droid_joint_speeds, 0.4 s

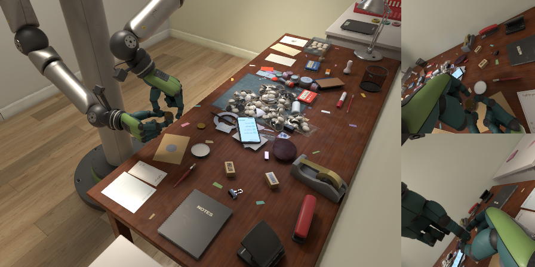R joints 9 1 -16 55 152 -34 -60, 574 -18 122, 38 92 6, 93 -38 1, 12, tips 15 28 124, 15 66 125, 7 45 62, -10 43 56, -22 42 51. L joints 62 1 -95 64 32 -89 117, 579 -13 137, 0 -1 -100, -71 -70 0, 22, tips 15 -21 124, 15 -72 126, 6 -44 74, -10 -40 66, -22 -39 59. Camera 1168 -361 648, -59 47 -65, 62 79 0

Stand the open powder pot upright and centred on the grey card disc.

[0.00, 0.00, 0.00, 0.00, 0.00, 0.00, 0.00, 1.00, 0.003, 0.003, 0.000, -0.002, 0.002, 0.002, 0.000, 0.000, 0.000, 0.000, 0.000, 0.000, 0.000, 0.000, 0.000, -0.01, 0.00, 0.00, -0.01, -0.01, 0.01, 0.00, 0.81, 0.000, -0.013, 0.000, 0.001, 0.009, -0.001, 0.000, 0.000, 0.000, 0.000, 0.000, 0.000, 0.000, 0.000, 0.000]
